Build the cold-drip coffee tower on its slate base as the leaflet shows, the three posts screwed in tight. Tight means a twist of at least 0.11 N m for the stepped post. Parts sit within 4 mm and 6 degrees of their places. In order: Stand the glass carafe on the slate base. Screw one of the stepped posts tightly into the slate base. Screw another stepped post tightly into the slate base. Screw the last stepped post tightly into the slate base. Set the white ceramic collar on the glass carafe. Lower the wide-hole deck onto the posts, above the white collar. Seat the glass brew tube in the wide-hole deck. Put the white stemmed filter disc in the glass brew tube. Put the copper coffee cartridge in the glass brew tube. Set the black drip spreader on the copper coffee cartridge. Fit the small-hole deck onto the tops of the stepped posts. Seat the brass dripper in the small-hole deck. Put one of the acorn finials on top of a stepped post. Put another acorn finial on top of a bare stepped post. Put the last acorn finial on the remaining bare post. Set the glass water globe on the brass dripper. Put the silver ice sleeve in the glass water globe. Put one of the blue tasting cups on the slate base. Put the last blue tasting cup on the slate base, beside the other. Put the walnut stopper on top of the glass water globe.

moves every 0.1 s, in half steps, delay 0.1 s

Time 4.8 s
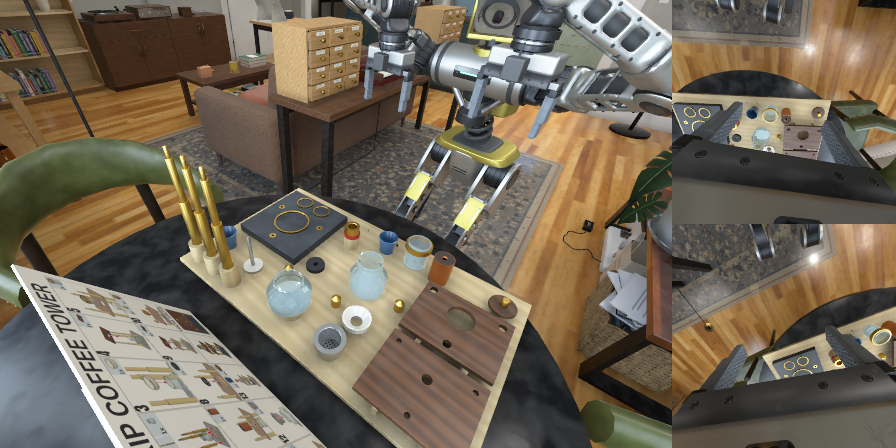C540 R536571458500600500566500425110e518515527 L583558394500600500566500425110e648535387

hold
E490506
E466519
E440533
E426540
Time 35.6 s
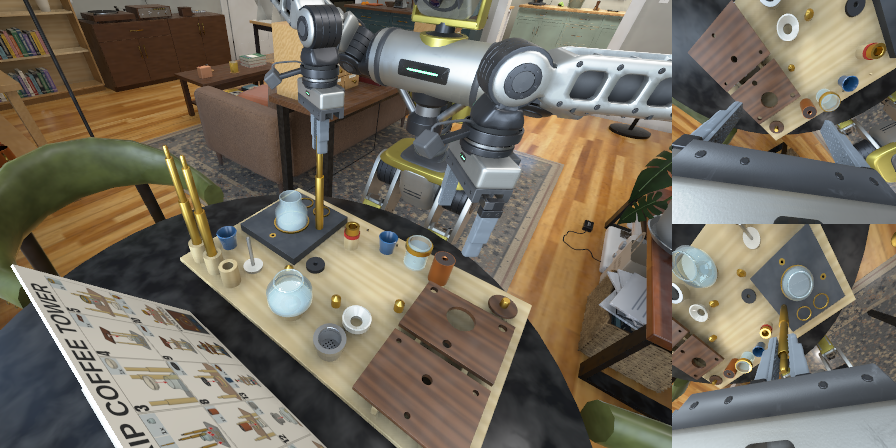C540 R496576399500600500475500597013e464495458 L551578340500600500498500600110e623525337

R500502500500616500500
R500502500500608500500
R499502498500568500500e527476498
R500502500500526500500
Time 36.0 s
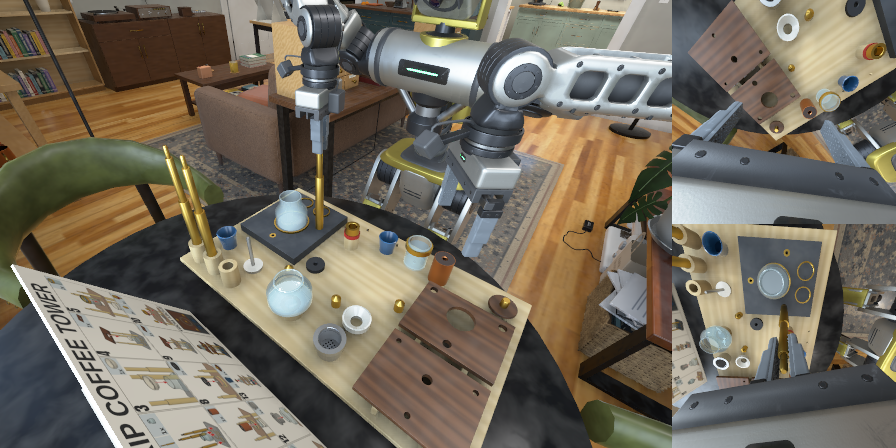C540 R496576398501600500552500585013e470489458 L551578340500600500498500600110e623525337

hold
hold
R500502500501498502514
R500502500501488502510
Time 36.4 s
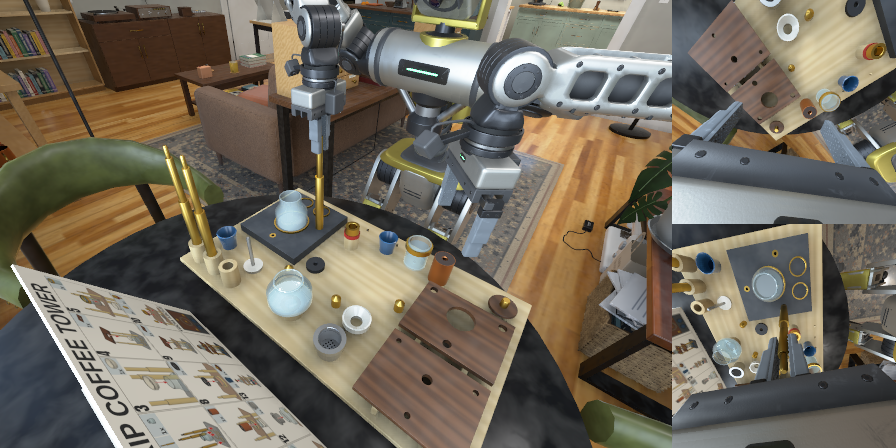C540 R496576398501600500557500582013e471488458 L551578340500600500498500600110e623525337

R500502500501448502500
R500498500500408500500
R498500501500388500500
R497500500500384500500
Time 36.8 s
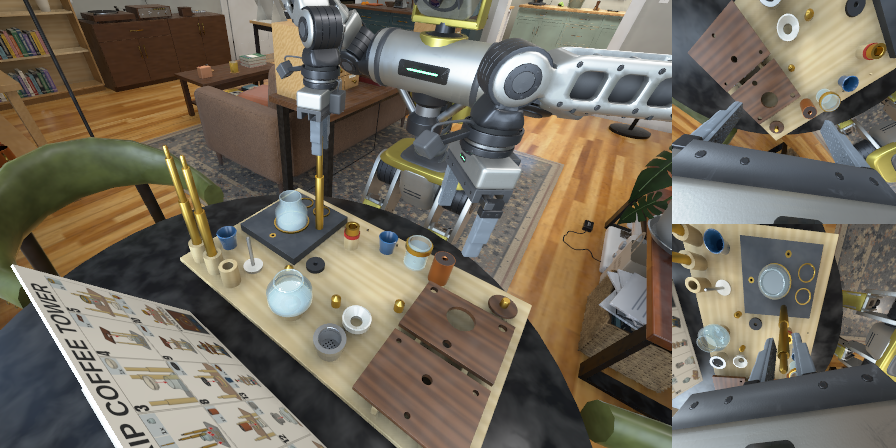C540 R496576399500600500515500599023e465494457 L551578340500600500498500600110e623525337

R500500500500382500500
R500500500500384500500e476530499
R500500500500384500500
R500500500500384500500
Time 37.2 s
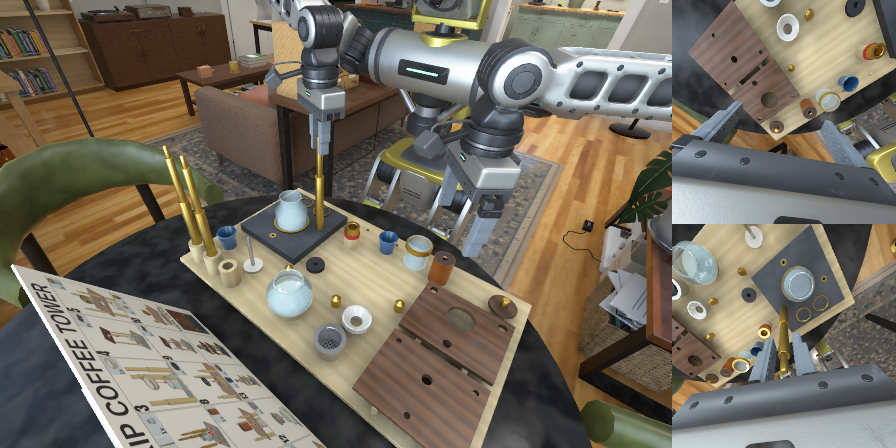C540 R496577399500600500434500575023e459501457 L551578340500600500498500600110e623525337

R500500500500384500500
R500502500500384500500e483524498
R502500499500382500500
R500500500500382500500
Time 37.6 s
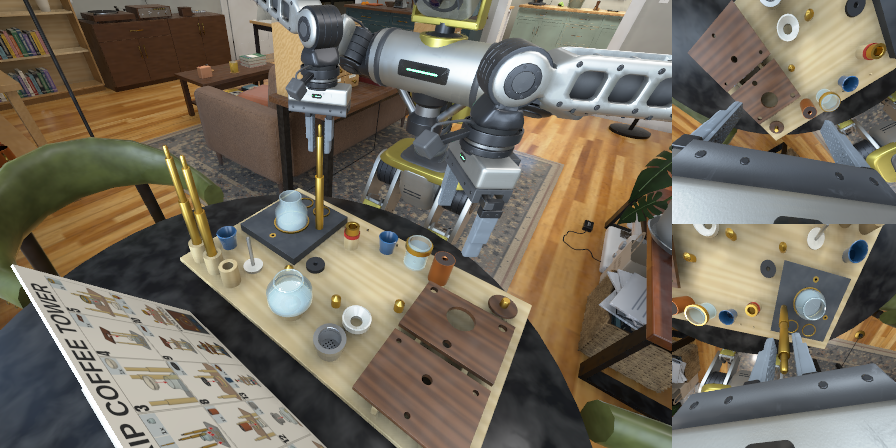C540 R496577398500600500400500499023e455507456 L551578340500600500498500600110e623525337

R500500500499384498500
R500500500500384500500e487524497
R500500500500384500500
R502502499500384500500e492520496
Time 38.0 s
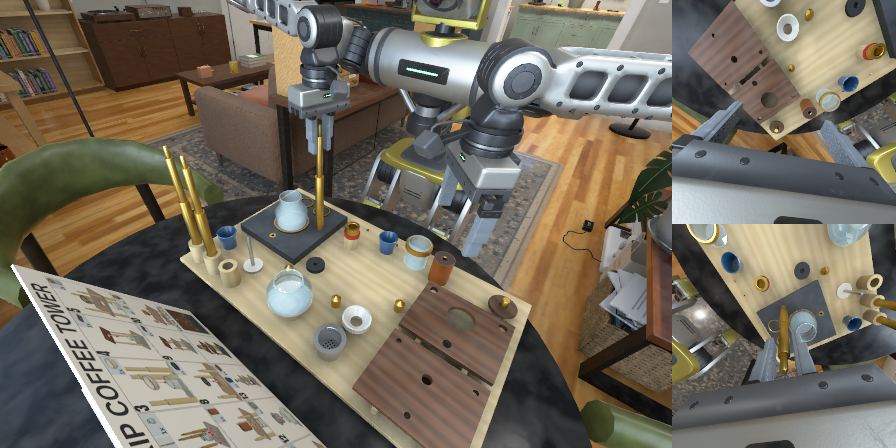C540 R496576398500600500436500423023e452513455 L551578340500600500498500600110e623525337

R500502500500384500500
R500500500500384500500
R500500500500384500500e492520496
R500500500500382500500
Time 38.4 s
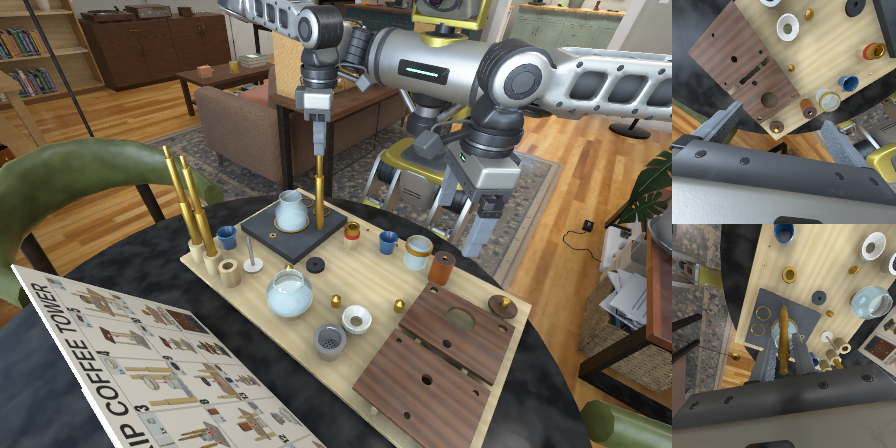C540 R496577398500600500516500401023e451518455 L551578340500600500498500600110e623525337

R500500500500382500500
R498500501500384500500e496520495
R500500500500384500500
R500500500500384500500
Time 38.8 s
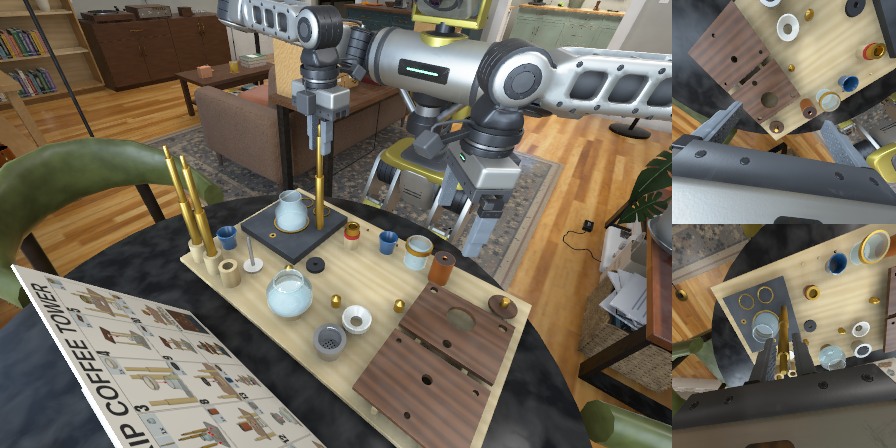C540 R496576398500600500585500448023e449522454 L551578340500600500498500600110e623525337

R500500500500384500500e498516494
R500500500500390500500
R500500500500430500500
R500502500501474502477
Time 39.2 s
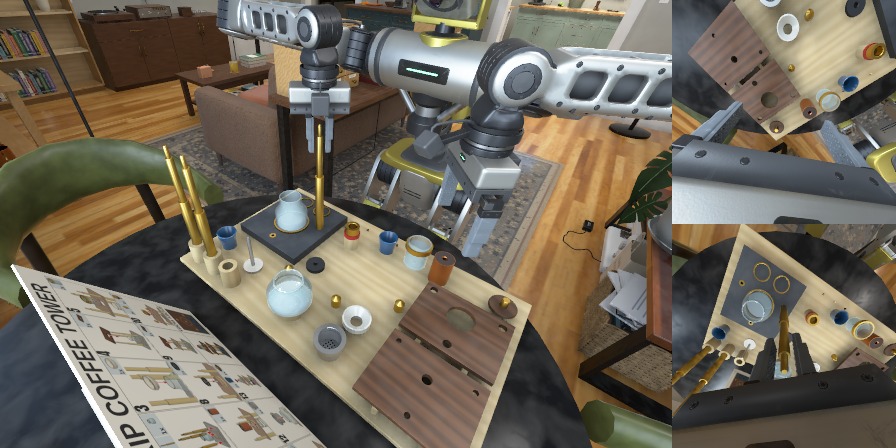C540 R496576398501600500597499525023e449525453 L551578340500600500498500600110e623525337

hold
hold
R500500500
R500500500500508500500
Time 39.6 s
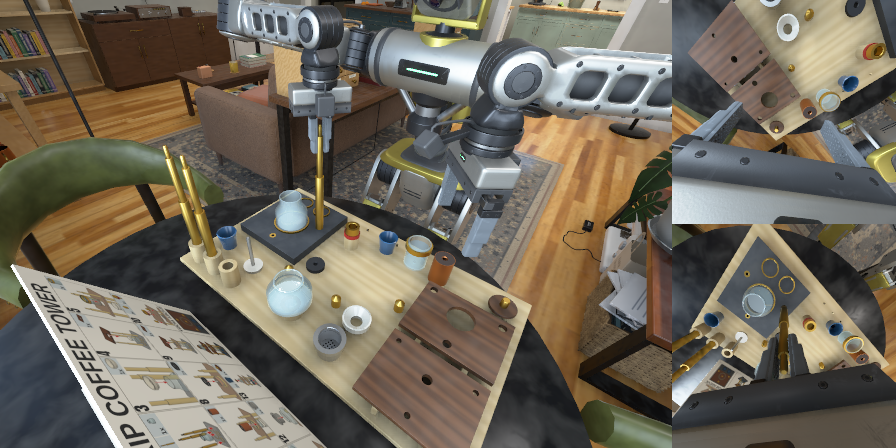C540 R496577398500600501596500530013e449525453 L551578340500600500498500600110e623525337

R500500500500548500500
R500500500500592500500e504482505
R500500500500612500500
R500500500500616500500
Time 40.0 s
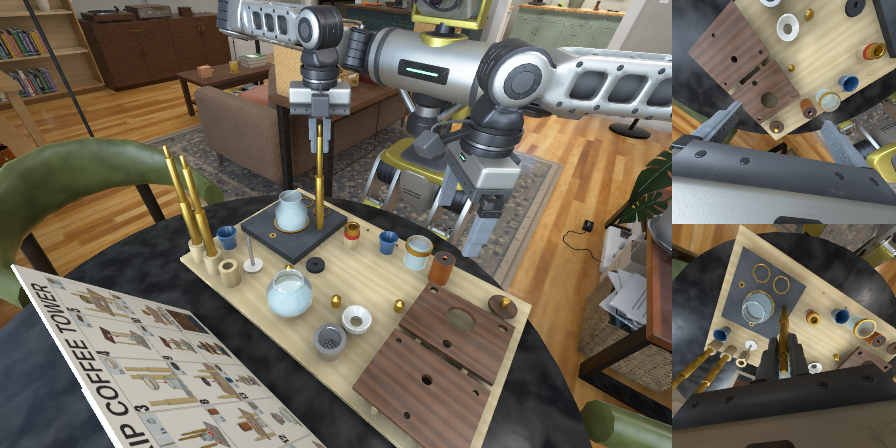C540 R496577398500600501599500485013e449523453 L551578340500600500498500600110e623525337

R500500500500618500500e504478507
R500500500500618500500
R500500500500616500500
R500500500500616500500e508478504
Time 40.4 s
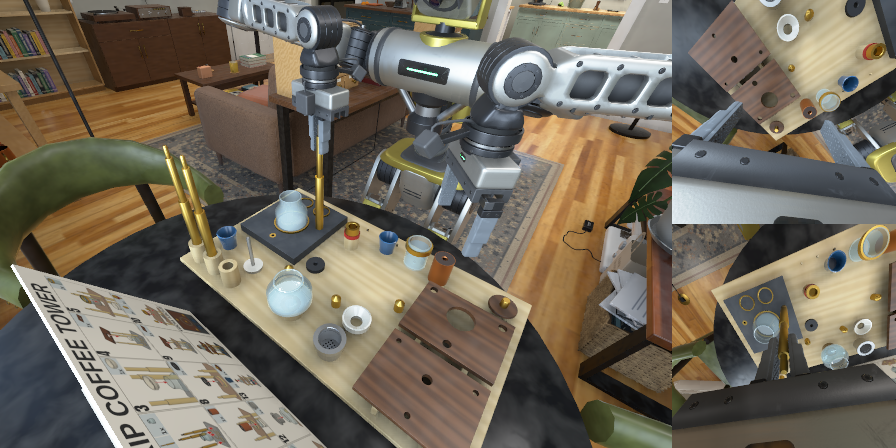C540 R496577398501600500553500415013e450519454 L551578340500600500498500600110e623525337

R500500500500616500500
R502500499500616500500
R500500500500618500500e510476502
R500500500500618500500
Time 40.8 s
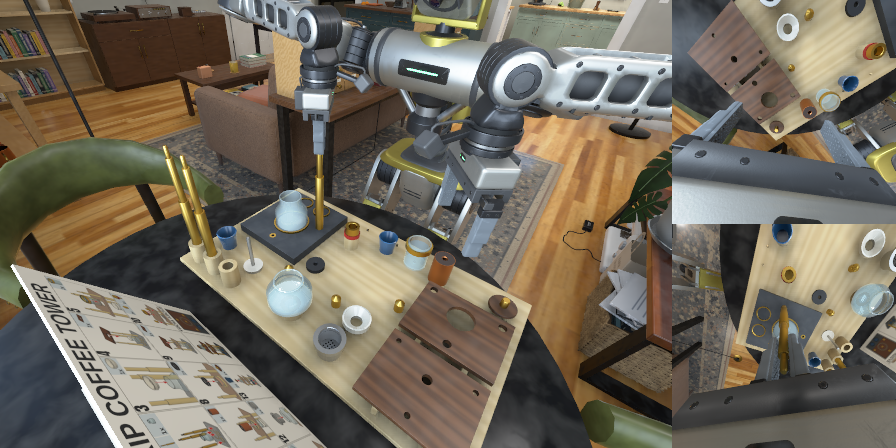C540 R496577398500600500471500404013e452514455 L551578340500600500498500600110e623525337

R500500500500616500500
R500500500500616500500e514474501
R502500499500616500500
R502500499500616500500
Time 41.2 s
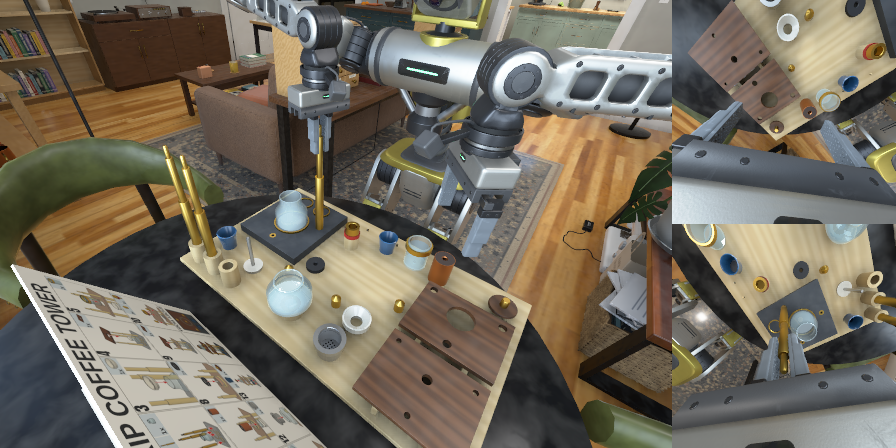C540 R496577399500600499408500460013e454509456 L551578340500600500498500600110e623525337

R500500500500618500500e518470503
R500500500500618500500
R500500500500616500500
R500500500500616500500e521468501
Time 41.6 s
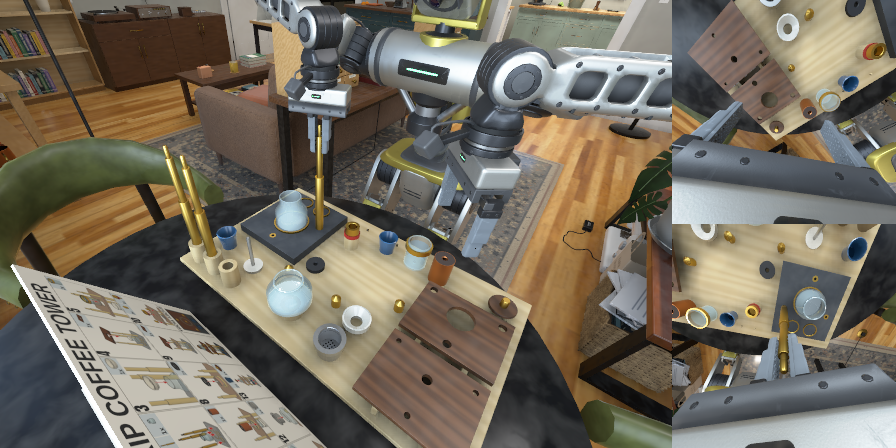C540 R496577399500600499410500544013e458503457 L551578340500600500498500600110e623525337

R500500500500616500500
R500500500500616500500
R500500500500618500500e528468500
R500500500500618500500
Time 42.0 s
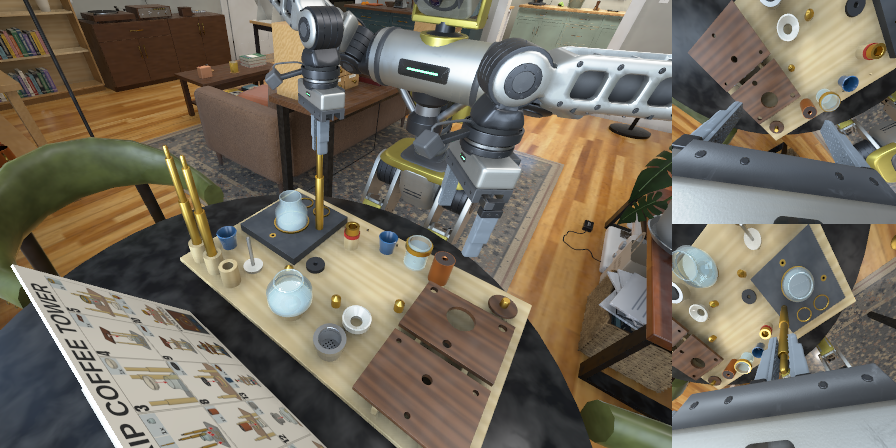C540 R496577399500600500474500597013e463496457 L551578340500600500498500600110e623525337

R500500500500616500500
R500500500500608500500e537466498
R500500500500568500500
R500500500500526500500
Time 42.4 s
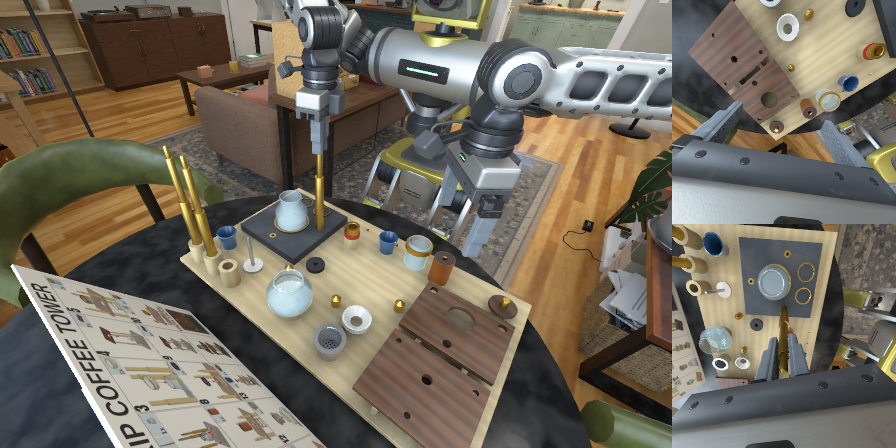C540 R496577399500600500552500586013e470489457 L551578340500600500498500600110e623525337

hold
hold
R500500500500500500514
R500500500500492500510
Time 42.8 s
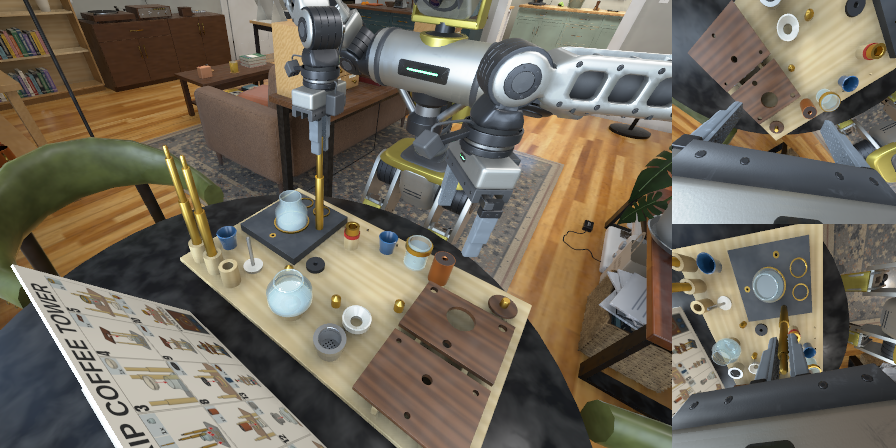C540 R496577399500600500556500583013e470489457 L551578340500600500498500600110e623525337

R500500500500452500500
R500500500500410500500
R500500500500388500500
R500500500500384500500
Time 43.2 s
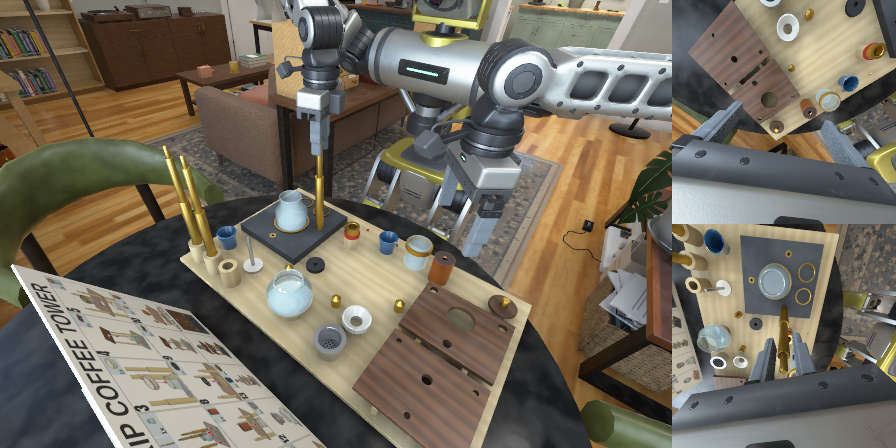C540 R496577399500600500515500599023e464494457 L551578340500600500498500600110e623525337

R500500500500384500500
R499500498500386500500e477530498
R499502498500386500500
R500500500500384500500
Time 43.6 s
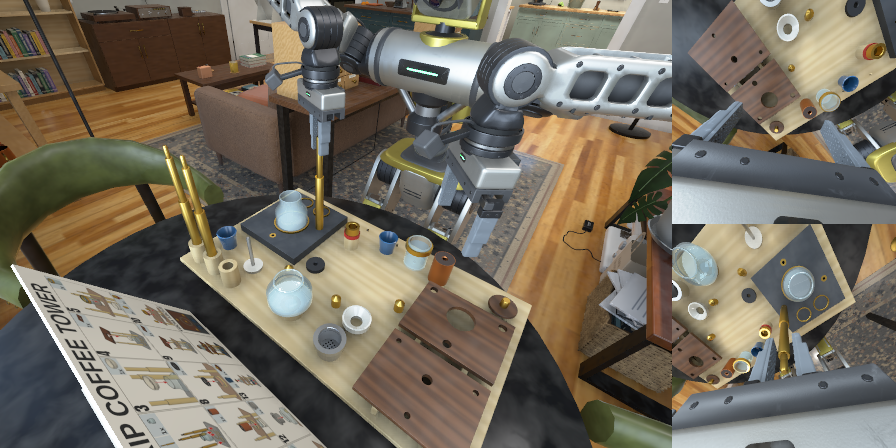C540 R496577398500600500435500576023e459501457 L551578340500600500498500600110e623525337

R501500502500384500500
R500500500500384500500e485524497
R500500500500384500500
R500500500500386500500
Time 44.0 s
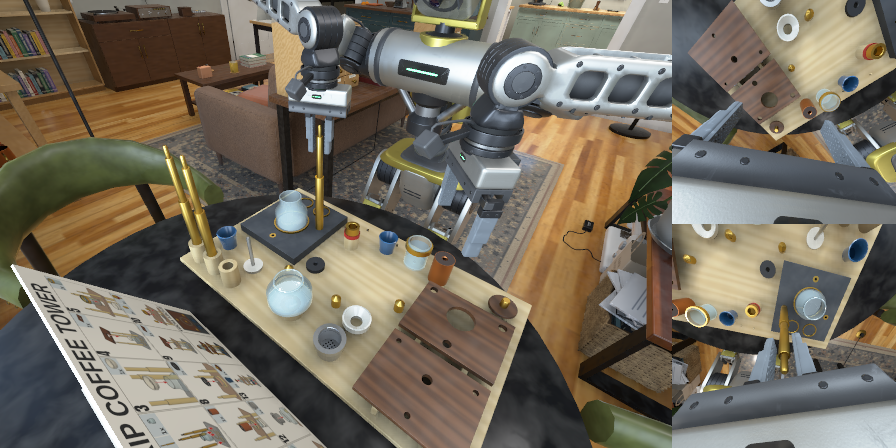C540 R496577398500600500400500501023e455507456 L551578340500600500498500600110e623525337

R500502500500386500500
R500502500500384500500e489524496
R500500500500384500500
R500500500500384500500
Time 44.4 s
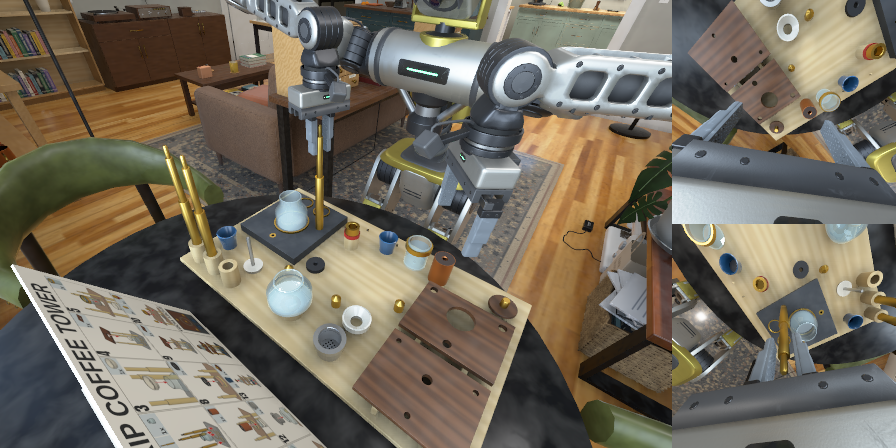C540 R496577398500600500433500425023e452513455 L551578340500600500498500600110e623525337

R500500500500384500500e493520495
R500500500500386500500
R500500500500386500500
R500500500500392500500e495518497
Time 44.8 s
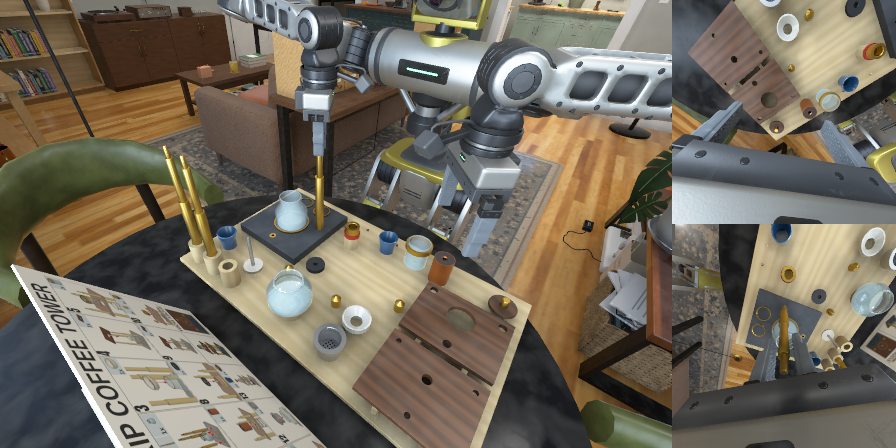C540 R496577398500600500512500401023e450518455 L551578340500600500498500600110e623525337

R500500500500430500500
R500500500500474500477
hold
hold
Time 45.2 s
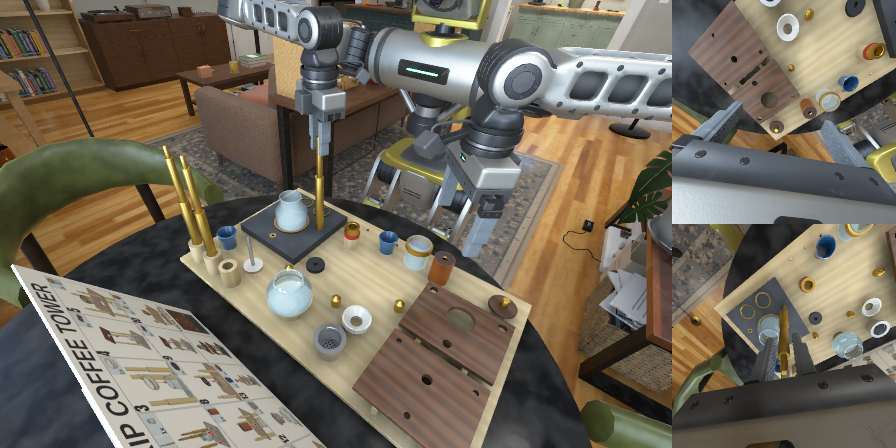C540 R496577399500600500551500414013e450519454 L551578340500600500498500600110e623525337

hold
R500500500500508500500
R500500500500548500500
R500500500500590500500
